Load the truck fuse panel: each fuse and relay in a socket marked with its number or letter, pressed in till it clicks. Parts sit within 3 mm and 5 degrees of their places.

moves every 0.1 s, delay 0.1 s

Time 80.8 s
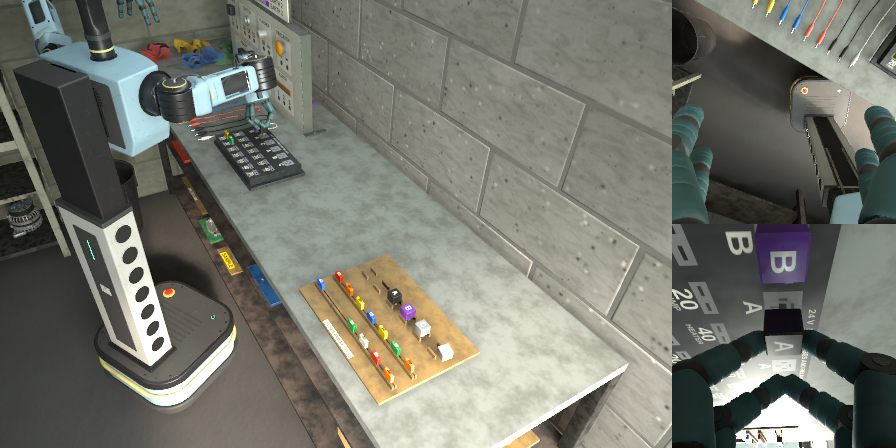C540 R442728660525589463587497550019t518482630i519518630m481505626r481496626e449659609 L338647696500600500585500447112t519566631i519434631m481434631r481566631e272617667

R500508499i498455465
R500508498i498455465
R500508498i498455465
Ri498455465
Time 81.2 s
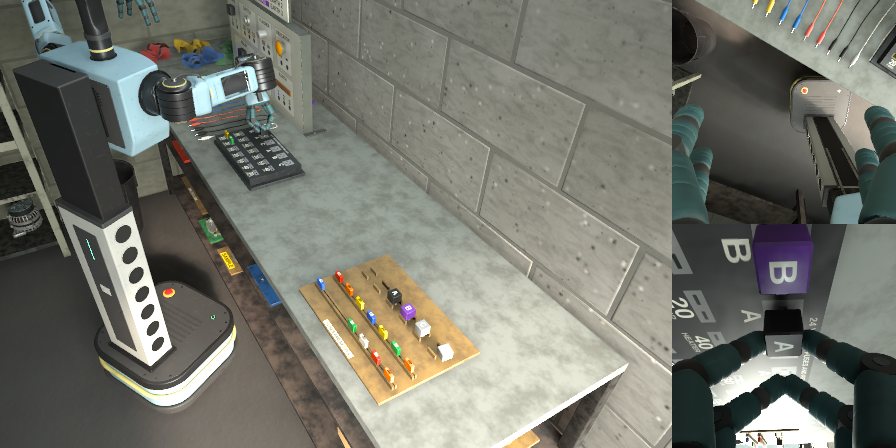C540 R442731660525589463587497550019t518482630i519518630m481505626r481496626e449660609 L338647695500600500585500447112t519566631i519434631m481434631r481566631e272617667

Ri498455466
Ri498455466
Ri498455466
Ri498455465
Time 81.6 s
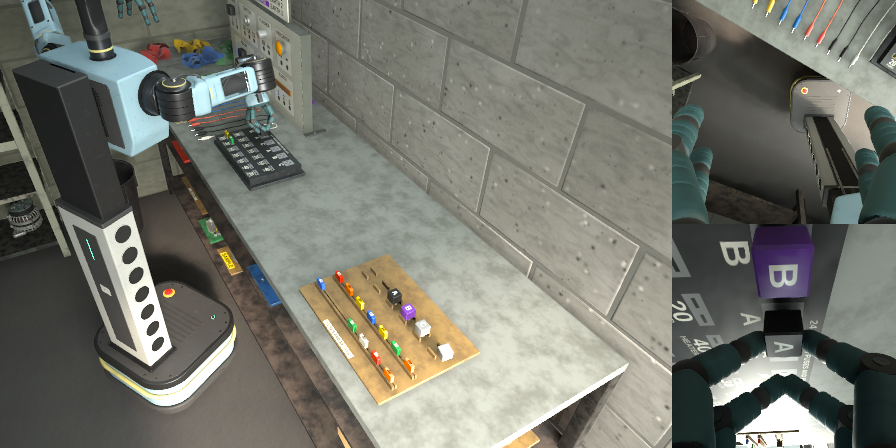C540 R442731660525590463587497550019t518482630i519518630m481505626r481496626e449660609 L338647695500600500585500447112t519566631i519434631m481434631r481566631e272617668

R500504498t501529485i498455465
R501507498i498455465
R502510497i498455465
R502513497i498455465
R501514497i498455465
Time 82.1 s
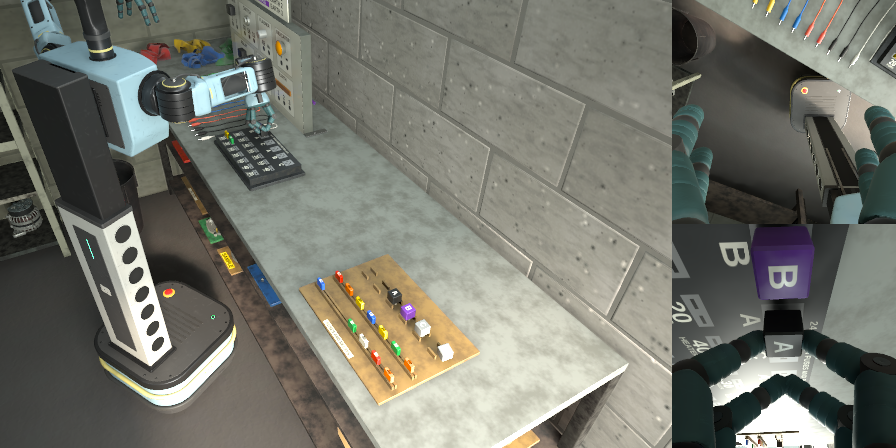C540 R442732659525590463587497550019t519482630i519518630m481505626r481496626e449661609 L338647695500600500585500447112t519566631i519434631m481434631r481566631e272617668

R500512498t500531483i500456468
hold
R500507499
R500502500
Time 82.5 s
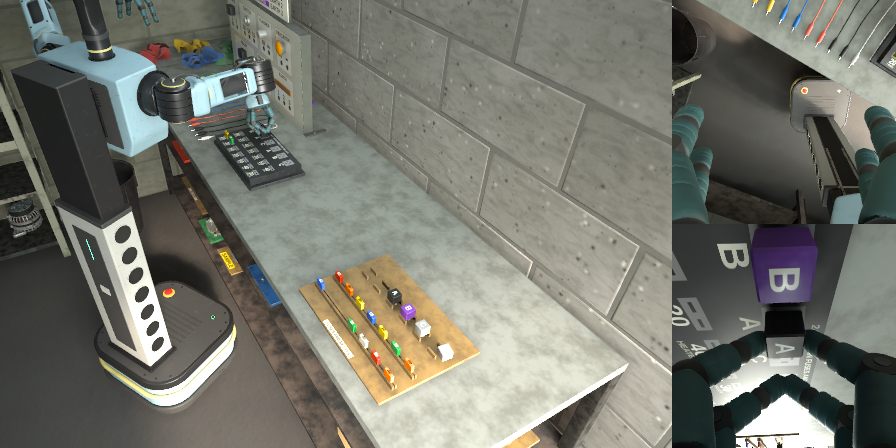C540 R442733659525590464587496550019t518483629i519518630m481505626r481496626e449661609 L338647695500600500585500447112t519566631i519434631m481434631r481566631e272617668

R500499500
R499497500
R499497500
hold
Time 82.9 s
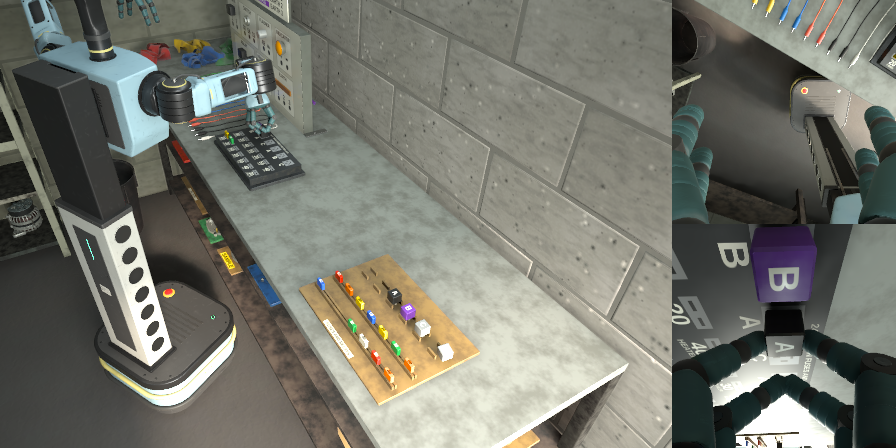C540 R442732659525590463587497550019t518483629i519518630m481505626r481496626e449661609 L339647696500600500585500447112t519566631i519434631m481434631r481566631e272617668

hold
Rt500524488i500463478m500475482r500525482
Rt500508497i500486495m500491495r500509495
Rt500499500i500501500m500501500r500499500
Rt500497500i500503500m500503500r500497500
Rt500496500i500505500m500504500r500495500
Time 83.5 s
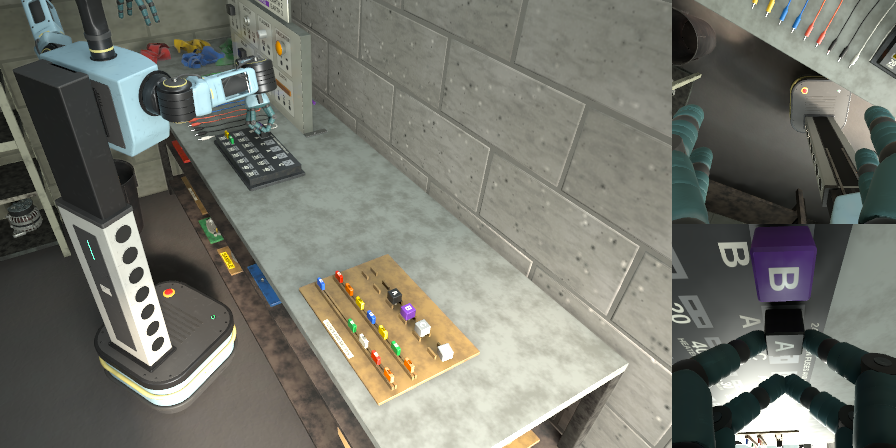C540 R442732660525589462587497550023t519481630i519520631m481507627r481494627e449661609 L339647695500600500585500447112t519566631i519434631m481434631r481566631e272617667

Rt500494501i500505500m500512502r500487502
Rm500514503r500486503
Rt500498501i500501500m500512503r500487503
R501499498m500508502r500492502
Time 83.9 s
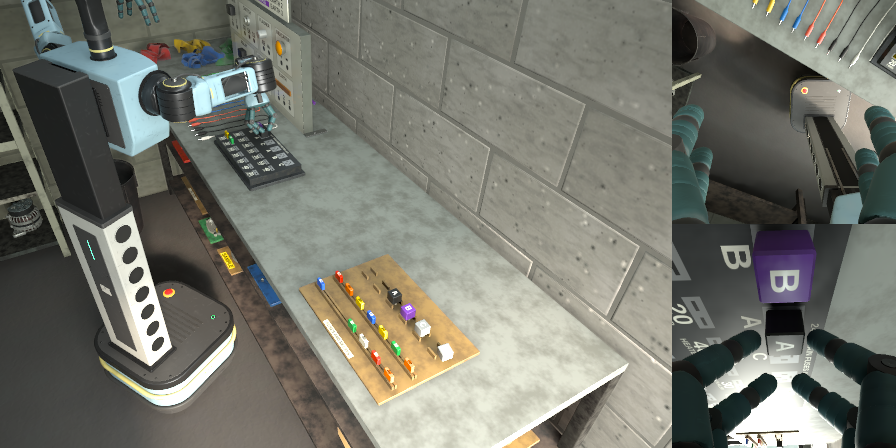C540 R442732660525589463587497550034t519475630i519525631m481518629r481482629e449661609 L338647696500600500585500447112t519566631i519434631m481434631r481566631e272617667

R501493498
R501486497m500503501r500497501
R503479491
R508475482
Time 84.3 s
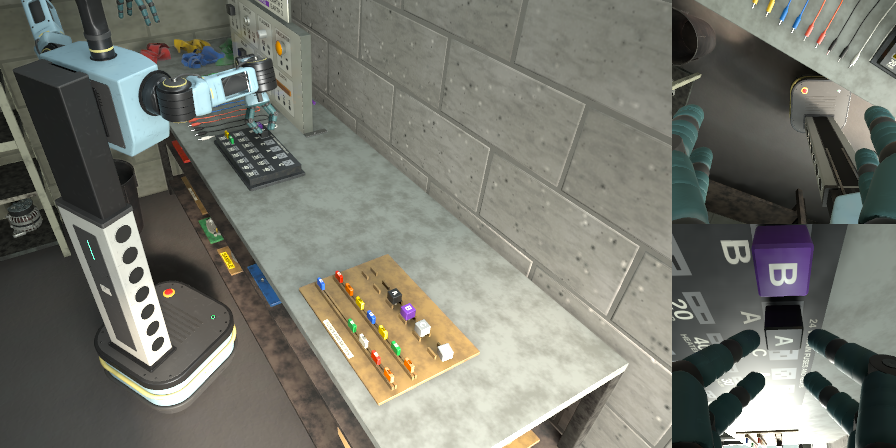C540 R442729659525589463587497550033t519475631i519525631m481524631r481476631e450659608 L338647696500600500585500447112t519566631i519434631m481434631r481566631e272617667

R516477468
R522482454e531485461
R527489443e534488451
R529495438e532490445
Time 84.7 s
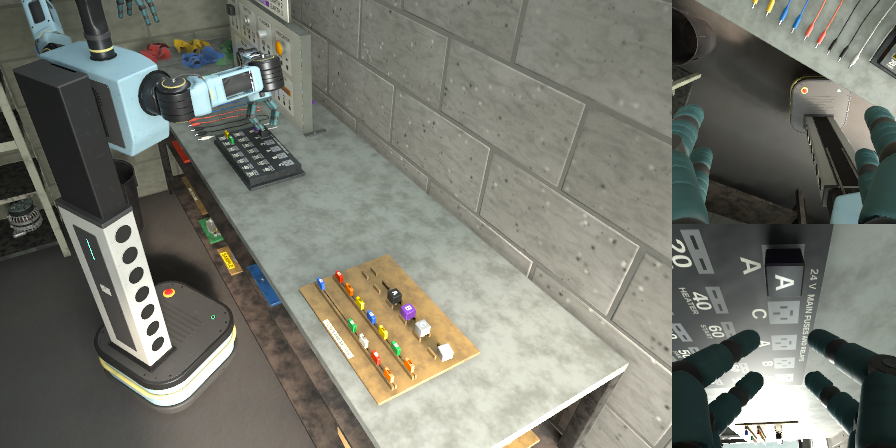C540 R447722649525590463586496550033t519475631i519525631m481524631r481476631e460654596 L338647696500600500585500447112t519566631i519434631m481434631r481566631e272617667

R529498436
R529500435
R528500435
R528501434498501501500
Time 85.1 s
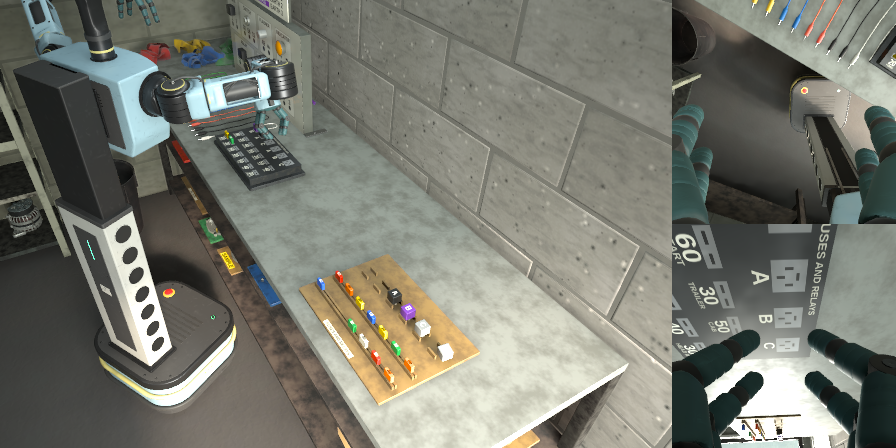C540 R457721628525590464586496550033t519475631i519525631m481524631r481476631e469653575 L339647695500600500585500448112t519566631i519434631m481434631r481566631e272617667

R528501434
R528501434
R527501434
R526501435
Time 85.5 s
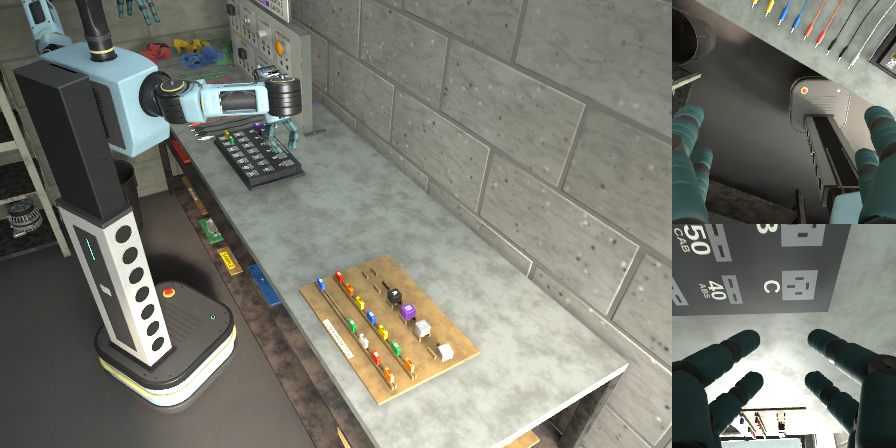C540 R467721607524590463587497550033t519475631i519525631m481524631r481476631e471655552 L339647695500600500585500448112t519566631i519434631m481434631r481566631e272617667

R525501434
R525501434
R525501434
R524500433
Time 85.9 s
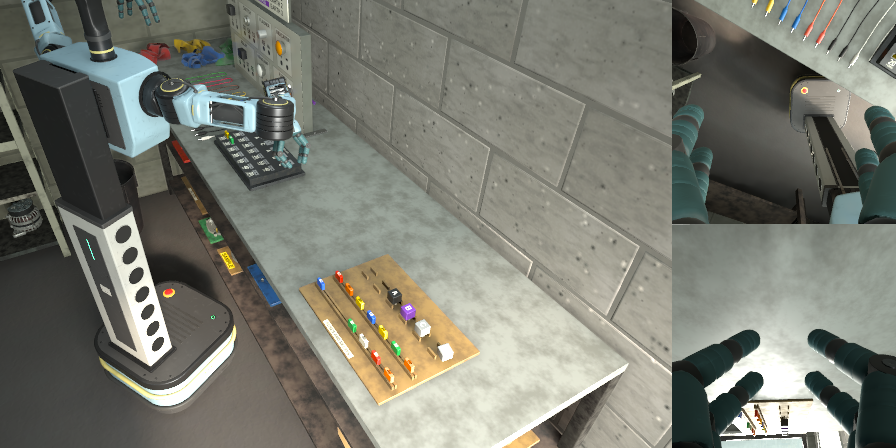C540 R476722586524590463587498550033t519475631i519525631m481524631r481476631e464659528 L339647695500600500585500448112t519566631i519434631m481434631r481566631e272617667

R524500433e460514444
R524500433e456515448
R523501433
R522501433498501500500
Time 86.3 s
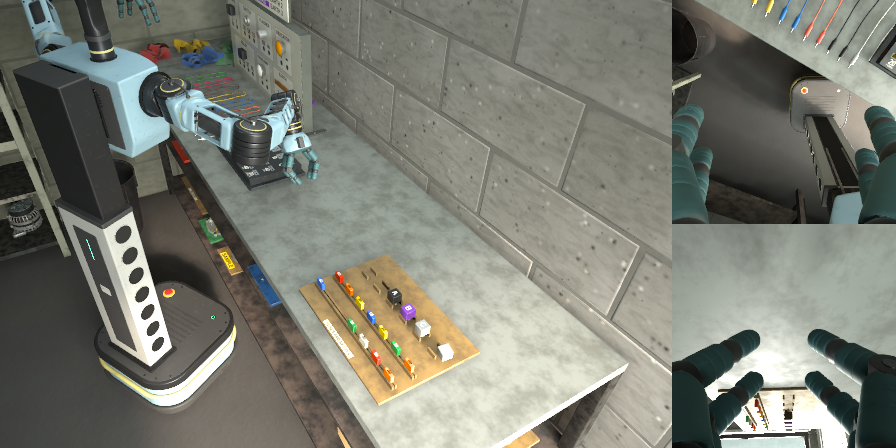C540 R485722564524590463587498550033t519475631i519525631m481524631r481476631e450663509 L339647695500600500585500447112t519566631i519434631m481434631r481566631e272617668

R522501432
R522500432
R522500432499500500500e461500477
R521500431e463501481
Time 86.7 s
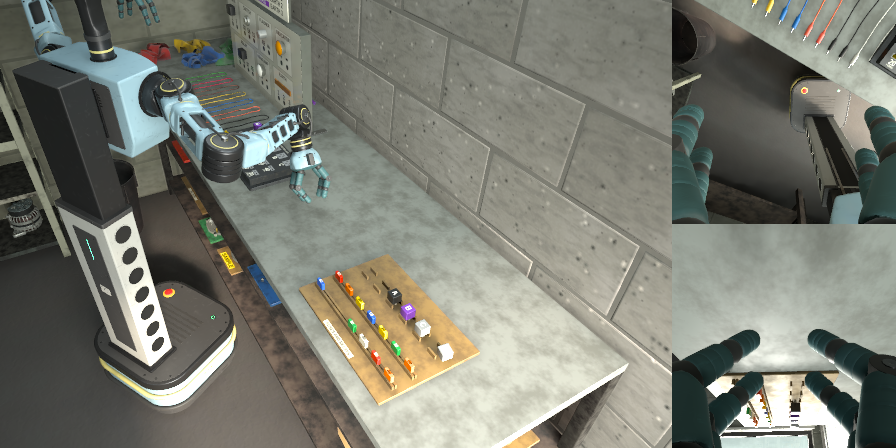C540 R493722542523590462587499549033t519475631i519525631m481524631r481476631e436664499 L339647695500600500585500447112t519566631i519434631m481434631r481566631e272617668

R521500431e467502485
R520501431
R520501431
R519500431
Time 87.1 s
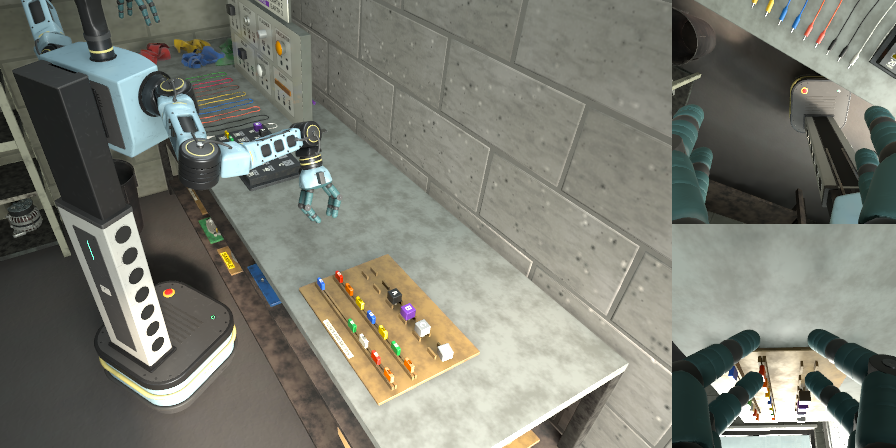C540 R500723520522590462587499549033t519475631i519525631m481524631r481475631e427664494 L339647695500600500585500447112t519566631i519434631m481434631r481566631e272617668

R519500431e488499496
R518501433e491499497
R516505438e496502499
R513509446498500500500e499502500
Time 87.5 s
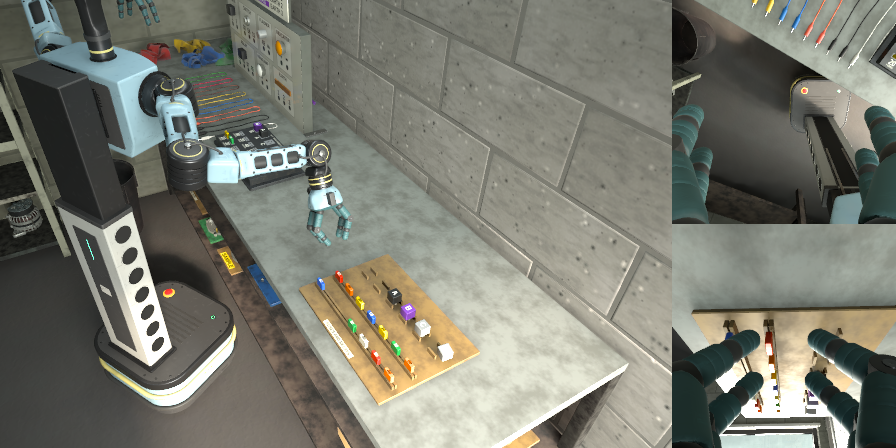C540 R507723498522590462587499549033t519475631i519525631m481524631r481475631e423664493 L339647695500600500585500447112t519566631i519434631m481434631r481566631e272617668

R510513457
R507517468
R505516480
R502514489
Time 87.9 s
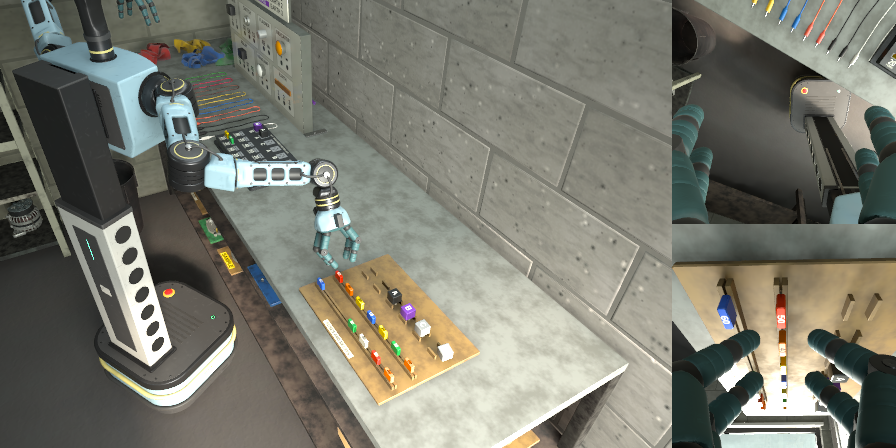C540 R511728484522589461587500549033t519475631i519525631m481524631r481475631e424665494 L339647695500600500585500447112t519566631i519434631m481434631r481566631e272617668

R500509496
hold
hold
hold
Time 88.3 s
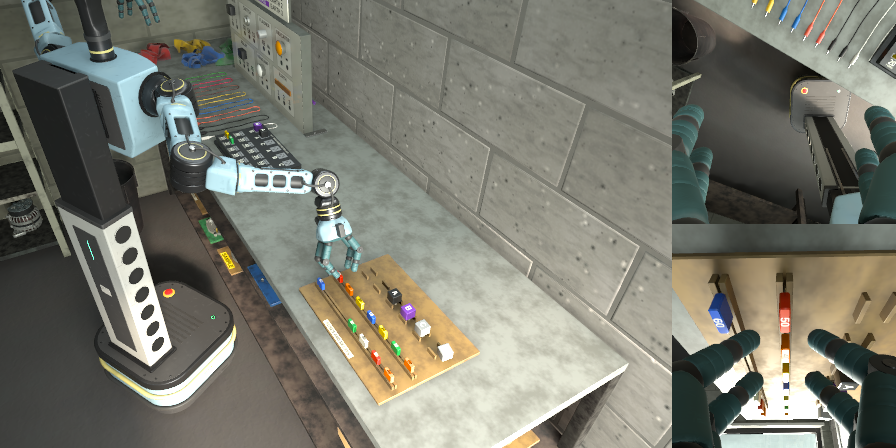C540 R511731482522589460587500549033t519475631i519525631m481524631r481475631e425665494 L339647695500600500585500447112t519566631i519434631m481434631r481566631e272617668

R499506499t500504500i500496500m500495500r500505500
R499513499
R499515500t500504500i500496500r500505500
R499513500t500504500i500496500m500495500r500505500
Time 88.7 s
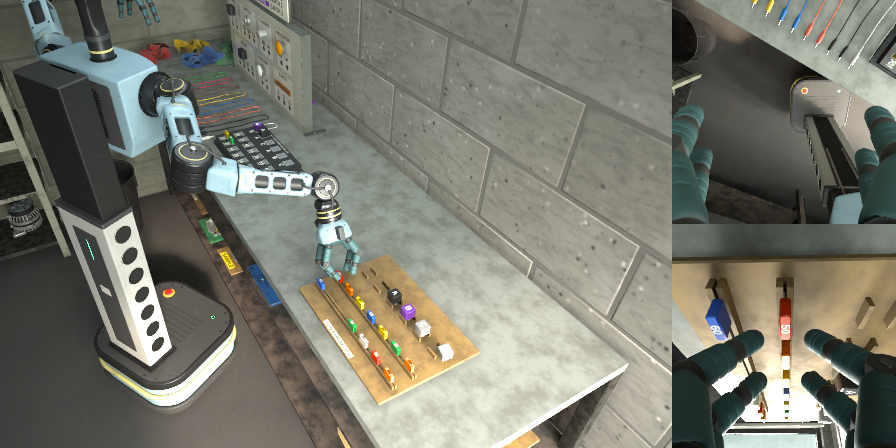C540 R511735482522589460587500549026t519479631i519521631m481520631r481480631e425666494 L339647695500600500585500447112t519566631i519434631m481434631r481566631e272617668

Rt500504500i500496500m500496500r500505500
R499503500t500504500i500496500m500496500r500505500
Rt500504500i500496500m500495500r500505500
Rt500504500i500496500r500505500
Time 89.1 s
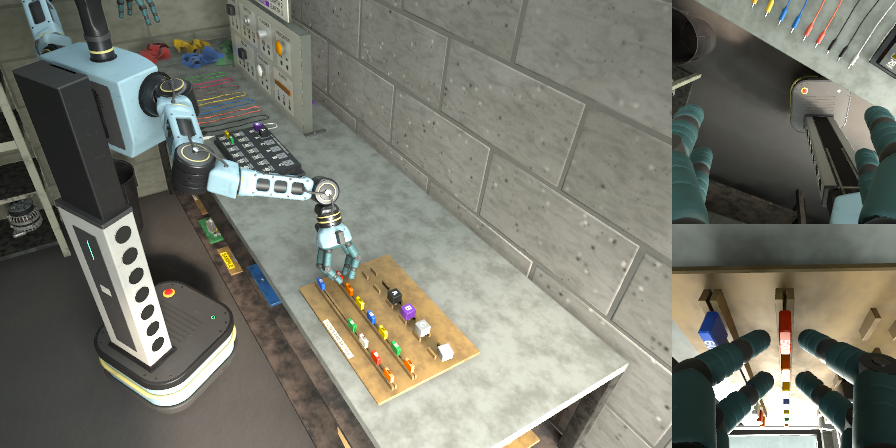C540 R511737482522589460587500549017t519484631i519517631m481516631r481485631e426667494 L339647695500600500585500447112t519566631i519434631m481434631r481566631e272617668

Rt500504500i500496500m500496500r500505500
Rt500504500i500496500m500495500r500505500
Rt500504500i500496500r500505500
Rt500504500i500496500m500495500r500505500
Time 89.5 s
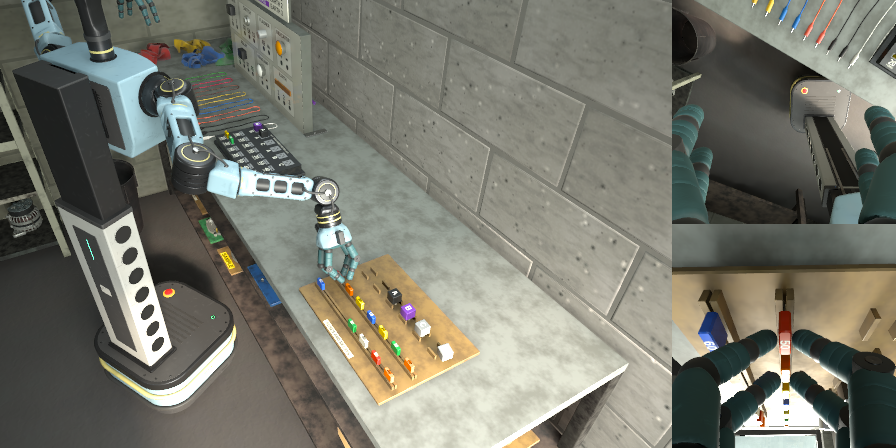C540 R511737482522589460587500549008t519489631i519513631m481510631r481491631e426667494 L339647695500600500585500447112t519566631i519434631m481434631r481566631e272617668

Rt500504500i500501500m500495500r500505500
Rt500499500m500495500
R499495500t500505497i500491496m500492496r500508496
R499489500t500517491i500471485m500475484r500526484
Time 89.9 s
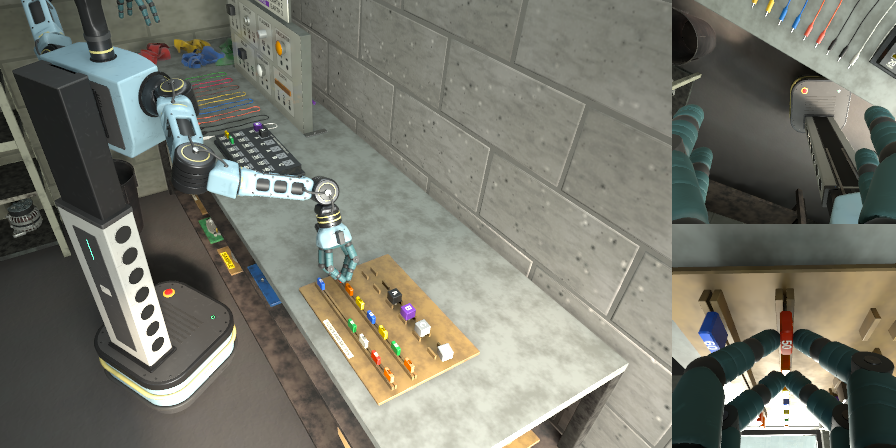C540 R511736482522589460587500549006t519490631i519513631m481507631r481494631e426667494 L339647695500600500585500447112t519566631i519434631m481434631r481566631e272617668

R499480500t500527482i500459470m500462468r500538467
R499475500t500530480i500458466m500460464r500541462e495496498
R499474500
R499477499
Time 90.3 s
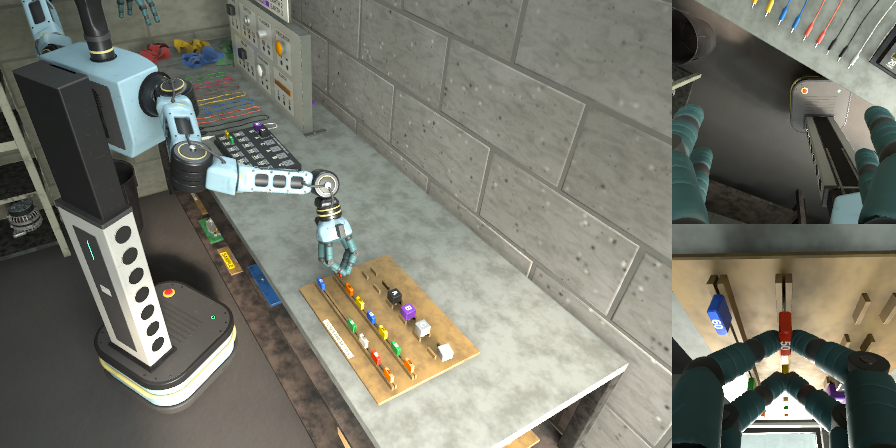C540 R511729482522589461587500549001t519492629i519510630m481505630r481496630e424665494 L339647695500600500585500447112t519566631i519434631m481434631r481566631e272617668

R499485499t500528481
R499492500
hold
hold
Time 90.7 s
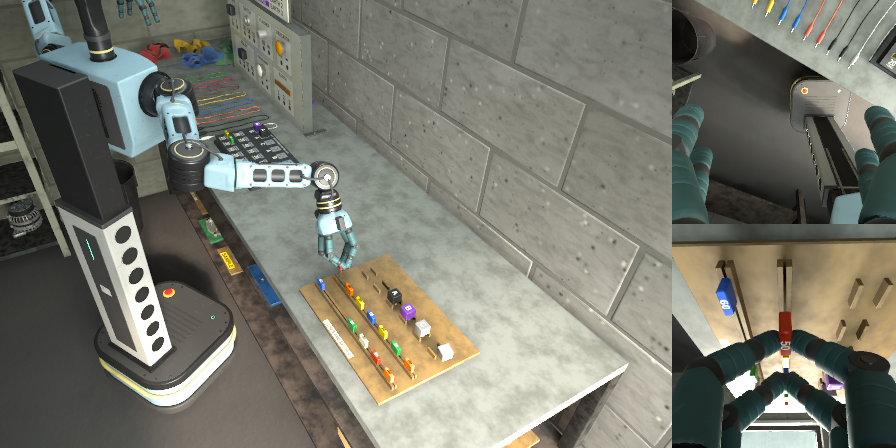C540 R511726482522589460587500549001t519492629i519510630m481505630r481496630e424664493 L339647695500600500585500447112t519566631i519434631m481434631r481566631e272617668

hold
R498493506
R497487515
R495485529
R492487542
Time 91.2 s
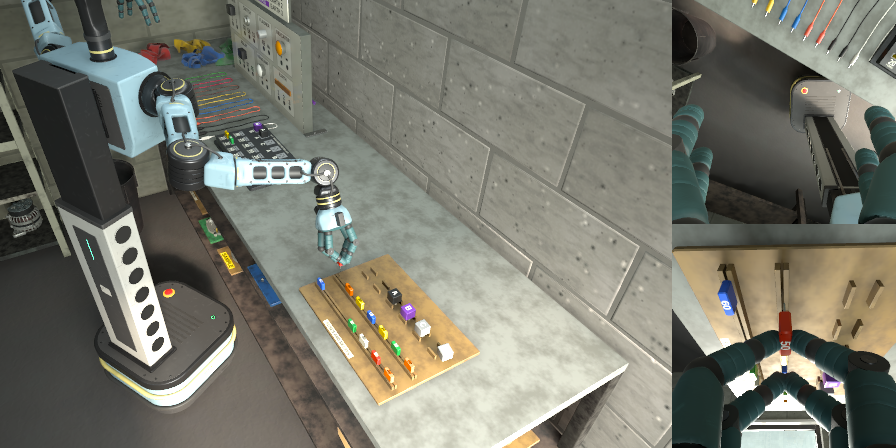C540 R510723486522589460587500549001t519492629i519510630m481505630r481496630e424663493 L339647695500600500585500447112t519566631i519434631m481434631r481566631e272617668

R489491555500500499500e503501501
R487495563
R485498568
R483499570
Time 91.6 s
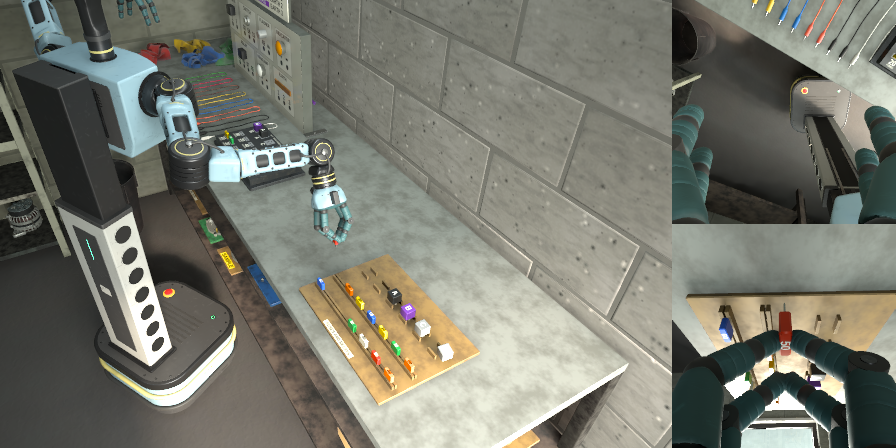C540 R507720506523589460587499549001t519492629i519510630m481505630r481496630e426663494 L339647695500600500585500447112t519566631i519434631m481434631r481566631e272617668

R480499570501499500500
R478499570e523503510
R476500569e527504513
R475500568e532503517
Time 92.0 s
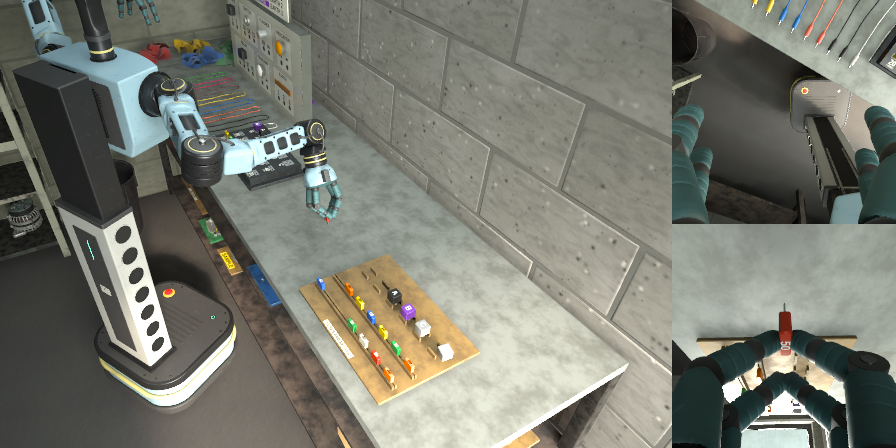C540 R500720530524589460587499550001t519492629i519510630m481505630r481496630e433663497 L339647695500600500585500447112t519566631i519434631m481434631r481566631e272617668

R474500568e536501521
R472500567e539500526
R470499567
R469499566
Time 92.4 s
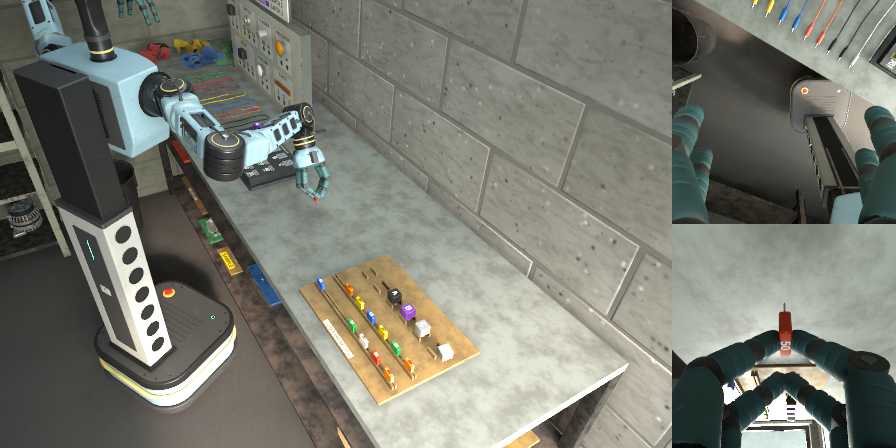C540 R491720552524589461587499550001t519492629i519510630m481505630r481496630e446663505 L339647695500600500585500447112t519566631i519434631m481434631r481566631e272617668

R467499565
R465500564
R463500563501500500500
R462500562
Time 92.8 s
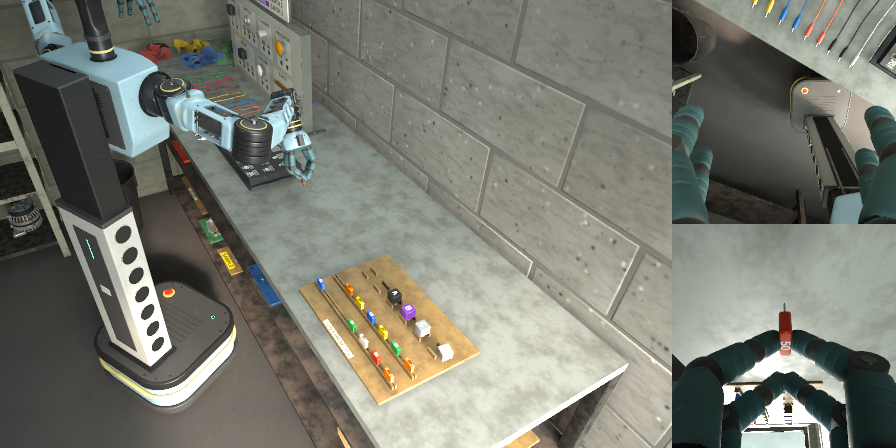C540 R480720574524589461587498550001t519492629i519510630m481505630r481496630e460660520 L339647695500600500585500447112t519566631i519434631m481434631r481566631e272617668

R460499561
R459499560e527488569
R457500559e521486572
R457500557
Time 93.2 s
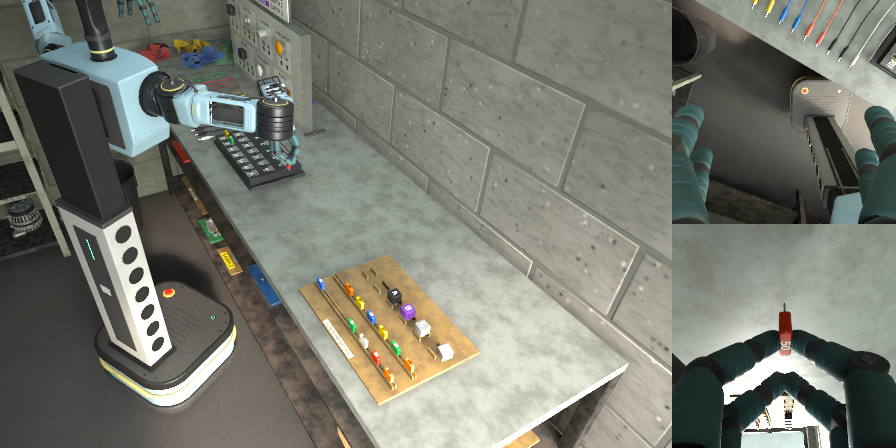C540 R466720594525589461587498550001t519492629i519510630m481505630r481496630e470656543 L339647695500600500585500447112t519566631i519434631m481434631r481566631e272617668

R459501552
R463501546501500500500
R468503538
R474505530
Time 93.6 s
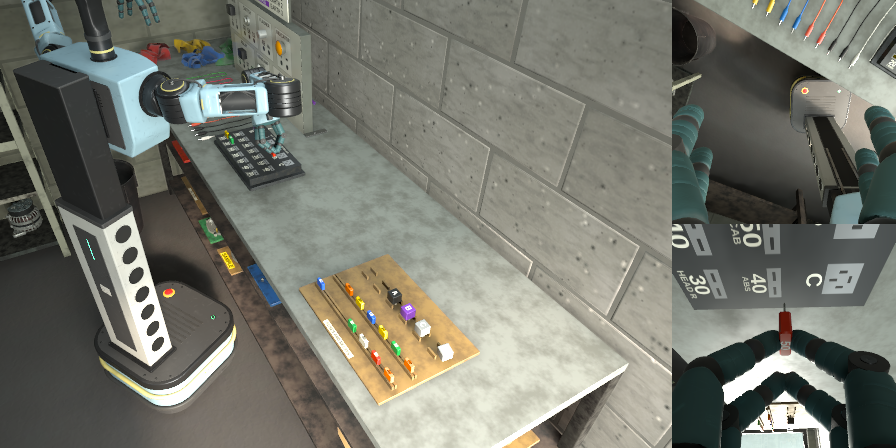C540 R454721610525589461587498550001t519492629i519510630m481505630r481496630e471654564 L339647696500600500585500447112t519566631i519434631m481434631r481566631e272617667

R481507520
R488507512
R494505506i500459465
hold
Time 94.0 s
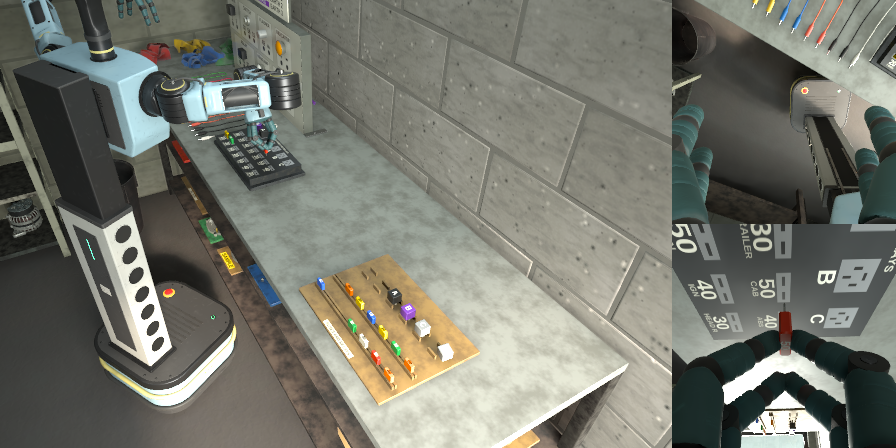C540 R449723616525589461587498550001t519492629i519510630m481505630r481496630e470655572 L339647695500600500585500447112t519566631i519434631m481434631r481566631e272617667

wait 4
R500500499
hold
hold
R501506498
R501511498501499500500
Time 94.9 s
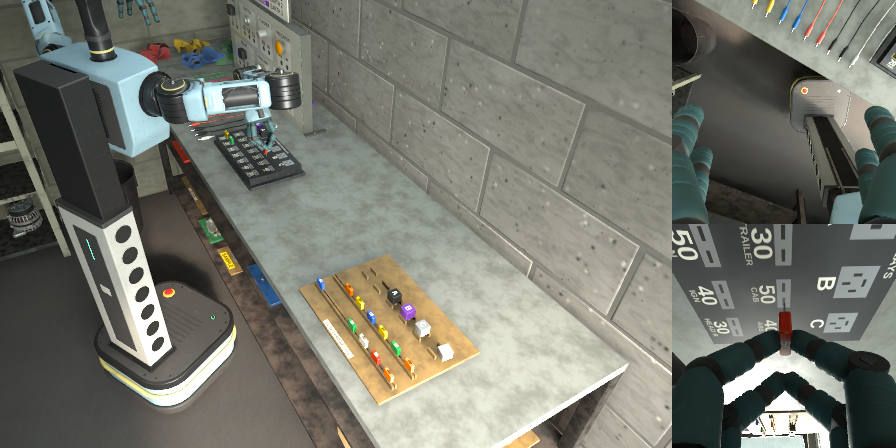C540 R449723616525589462587498550001t519492629i519510630m481505630r481496630e470655572 L339647695500600500585500447112t519566631i519434631m481434631r481566631e272617667

R501515498
R500514499
R500512499
R499510499
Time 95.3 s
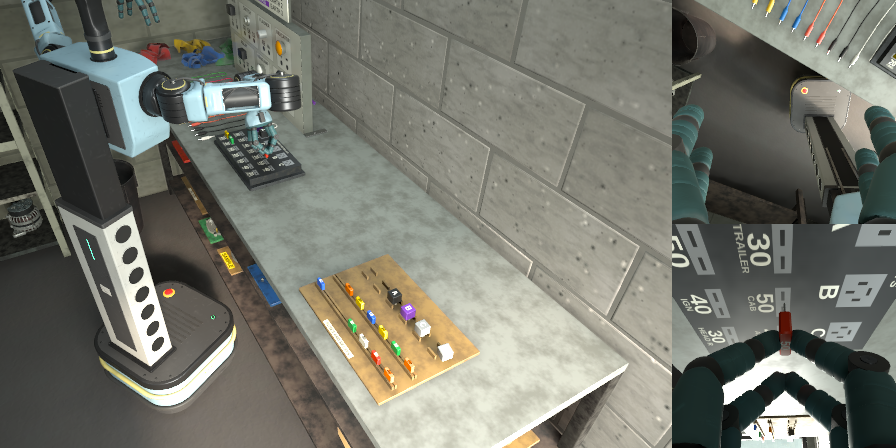C540 R449728616525589462586498551001t519492629i519510630m481505630r481496630e470657572 L339647695500600500585500447112t519566631i519434631m481434631r481566631e272617667

R500508499e500500503
R500507499
R500507499
R500509499
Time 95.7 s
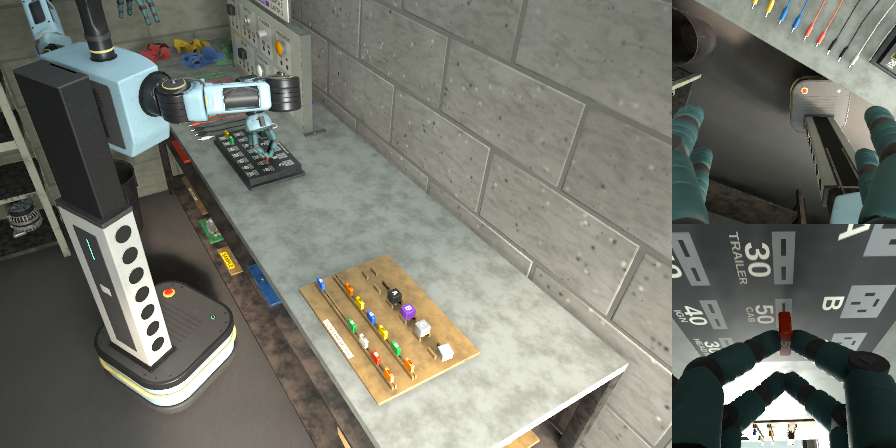C540 R449731616525589462586497551001t519492629i519510630m481505630r481496630e470657573 L339647695500600500585500447112t519566631i519434631m481434631r481566631e272617667

hold
hold
hold
R501507498t500527482i500458464
